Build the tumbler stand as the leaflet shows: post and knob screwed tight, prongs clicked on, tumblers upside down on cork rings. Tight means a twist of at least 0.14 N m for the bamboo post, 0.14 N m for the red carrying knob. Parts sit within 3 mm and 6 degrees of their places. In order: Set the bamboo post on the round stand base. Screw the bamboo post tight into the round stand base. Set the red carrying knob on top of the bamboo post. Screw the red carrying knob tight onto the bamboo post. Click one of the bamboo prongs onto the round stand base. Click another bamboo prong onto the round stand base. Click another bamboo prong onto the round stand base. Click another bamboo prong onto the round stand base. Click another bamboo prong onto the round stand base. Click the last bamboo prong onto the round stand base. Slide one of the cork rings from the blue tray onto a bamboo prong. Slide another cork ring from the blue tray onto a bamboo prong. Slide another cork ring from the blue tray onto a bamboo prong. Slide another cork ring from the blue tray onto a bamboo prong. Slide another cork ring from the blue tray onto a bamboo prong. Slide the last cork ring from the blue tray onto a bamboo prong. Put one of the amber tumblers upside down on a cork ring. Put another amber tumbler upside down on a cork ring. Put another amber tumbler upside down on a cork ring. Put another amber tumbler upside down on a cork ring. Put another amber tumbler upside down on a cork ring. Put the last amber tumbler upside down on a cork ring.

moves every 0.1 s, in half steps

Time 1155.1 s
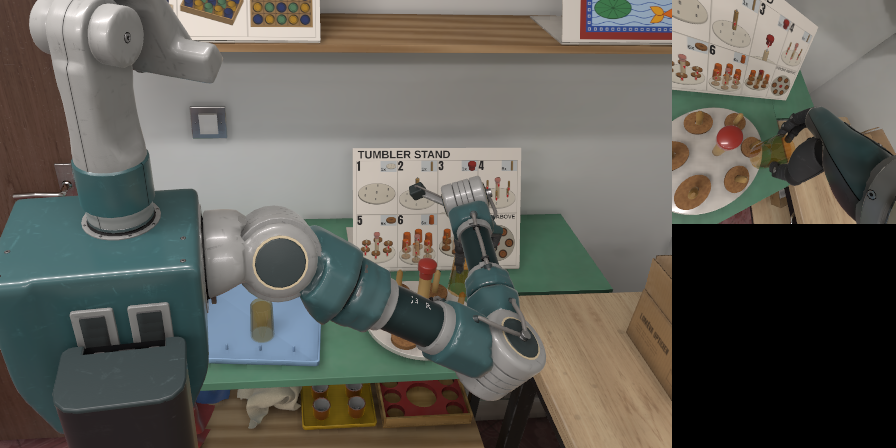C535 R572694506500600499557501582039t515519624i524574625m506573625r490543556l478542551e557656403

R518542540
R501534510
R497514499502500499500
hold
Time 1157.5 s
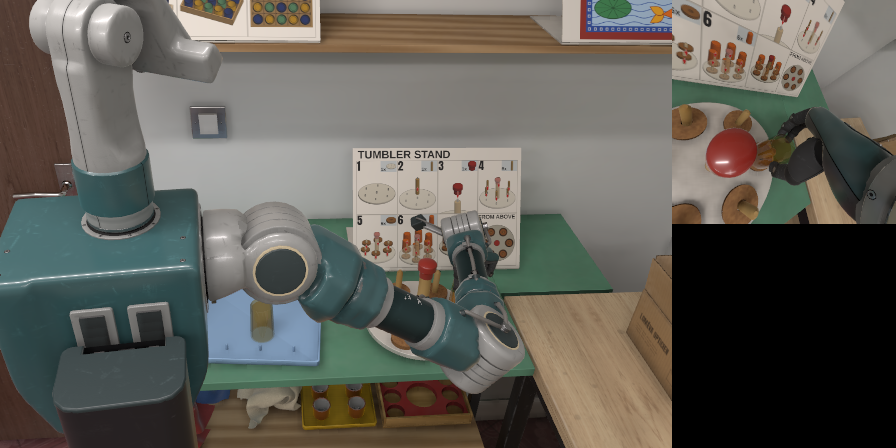C535 R574717512500600499556500583039t516519624i524574625m506573625r490543556l478542551e553663408

hold
hold
R499502496
hold
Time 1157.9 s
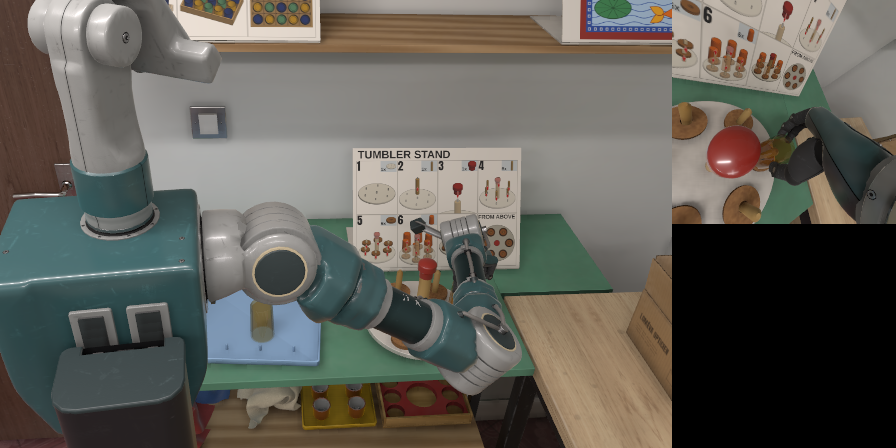C535 R574718512500600500556500583039t516519624i524574625m506573625r490543556l478542551e552664408

hold
R499500496t500508499i499496500m500496499
Rt499500500i500500501m500499500
Rt500499500i500501500m500501500
R497494499t500499500i500502500m500502500
R497474497t500499500i500502499m500503500
R497446499500498500500t500498500i500503500m500503500
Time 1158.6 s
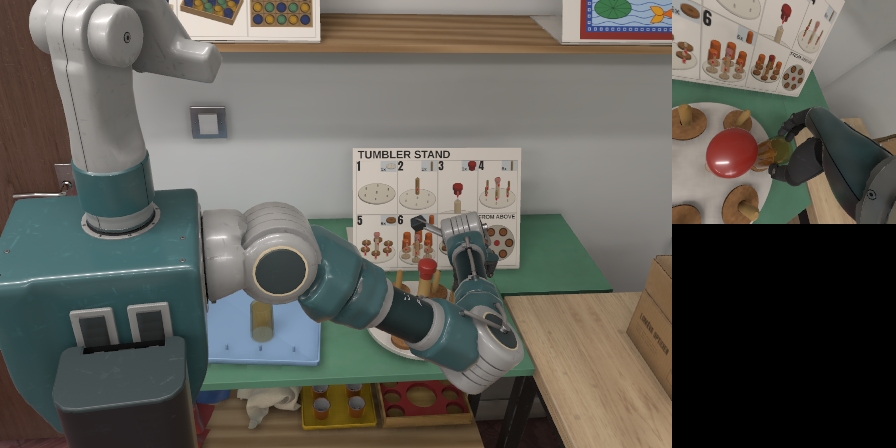C535 R574715512501600500556500583045t516516625i524576625m506575625r490543556l478542551e553663408

R497412497500494500500t500492500i500508500m500509500r500498504l500498502
R492392496500492500500r500499503l500499503e528450496
R470384494500488500500t500495500r500498507l501498505
R439396490500484500500r500500504l500499503
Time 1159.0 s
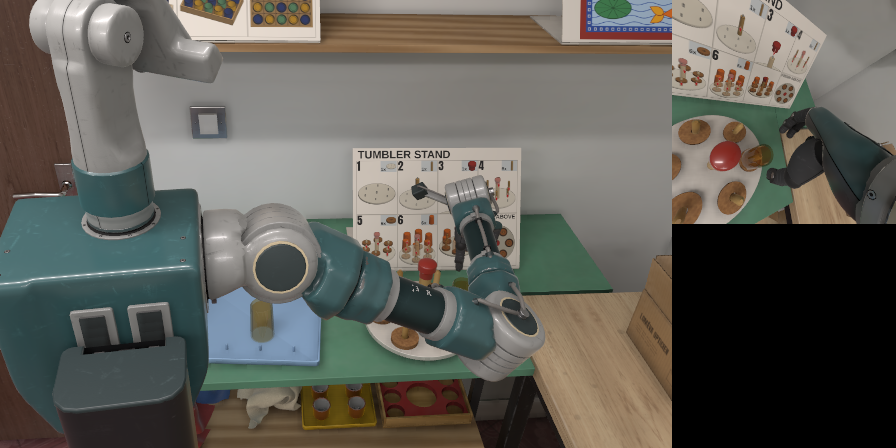C535 R571694511501600500550500587059t515509625i524584625m506584625r490541561l478540555e558655407

R401440484500484500500m500501500r500500504
R376486480498486501500r500500502l500500502
R364520480498488501500r500500502
R364530480501488502500r500500502e491518503
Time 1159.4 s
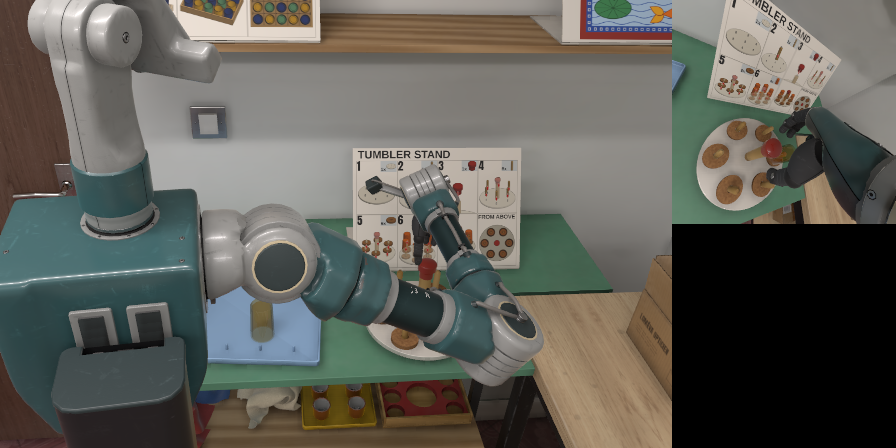C535 R546692508501600500541500591060t515509625i524584625m506584625r490541564l478540557e558656406

R364532480501488502500r500500502l500500502e488520508
R365532478500488500500r500499501
R364532480500488500500r500499501
R366532480499488503500l501499501
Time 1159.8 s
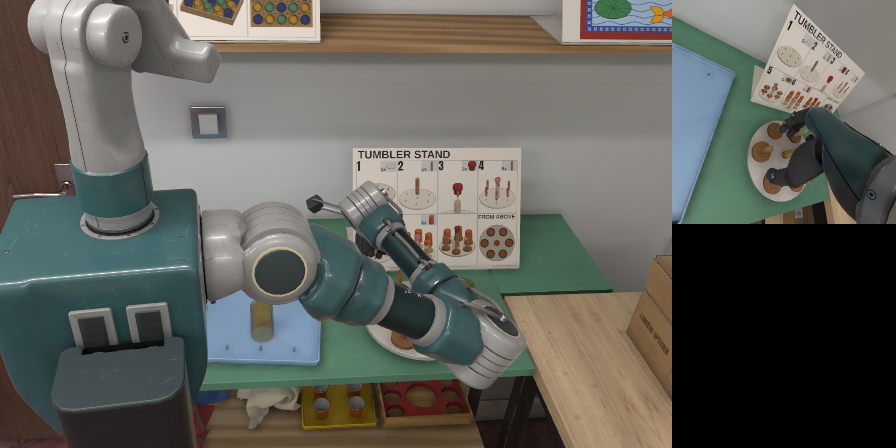C535 R518698504501600500533500594060t515509625i524584625m506584625r490540566l478540559e554661409

R366530480499488503500
R366532480500486500500
R364532480500486500500
R366532480501488502500
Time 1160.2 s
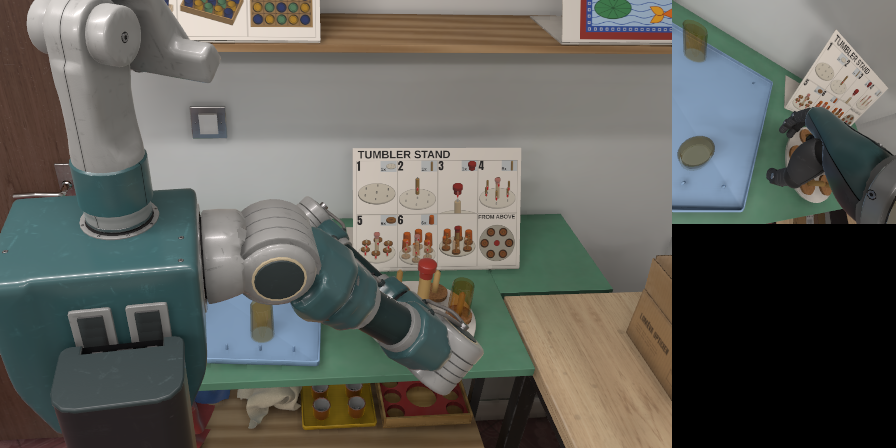C535 R490705500501600500525500597060t515509625i524584625m506584625r490540566l479539560e543674417

R367532479501490502500
R374534479500490500500
R403536483500492500500
R439536490500492500500
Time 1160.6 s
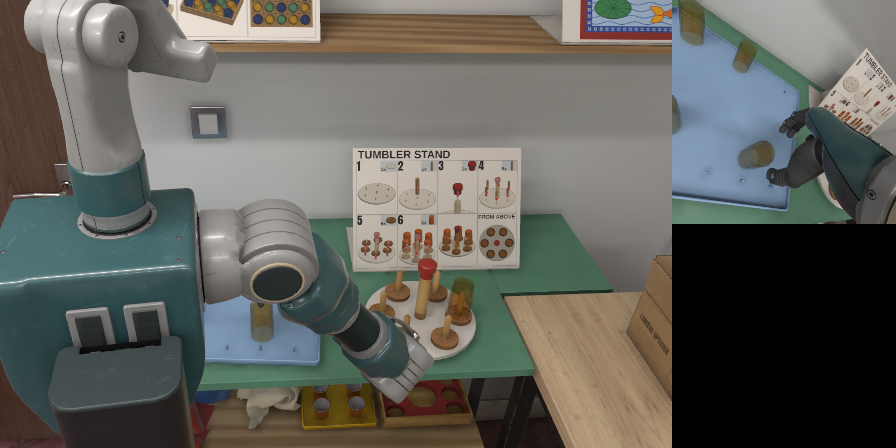C535 R468712497501600500519500598060t515509625i524584625m506584625r490540566l479539560e527685422

R474524492
R492508494
hold
R497500499
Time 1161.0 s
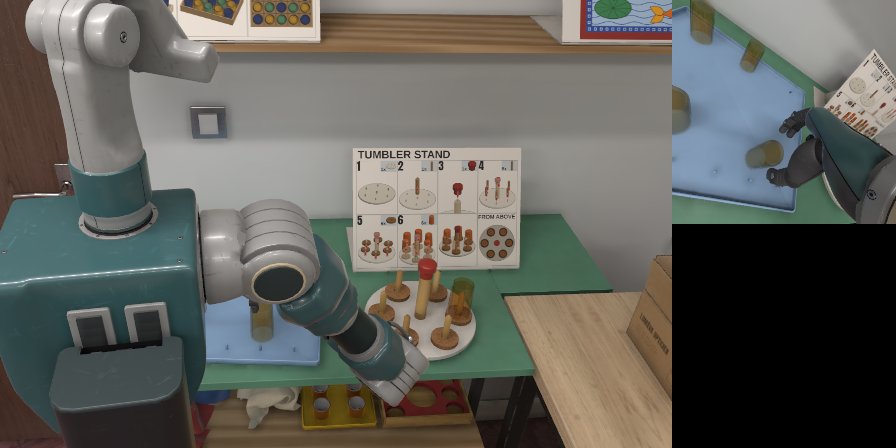C535 R466715497501600500517500599060t515509625i524584625m506584625r490540566l479539560e525686421

hold
hold
hold
R501522496e511496494
R501542496
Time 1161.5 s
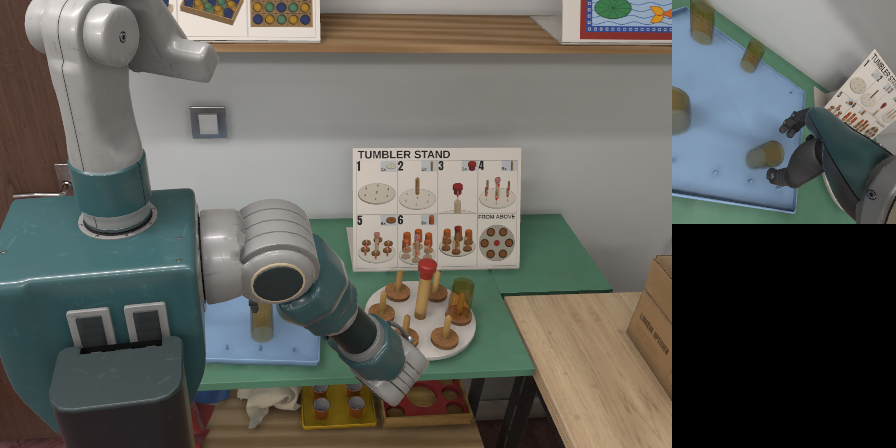C535 R466716497500600500517500599060t515509625i524584625m506584625r490540566l479539560e525686421

R501546496
R499532498
R499516498
hold
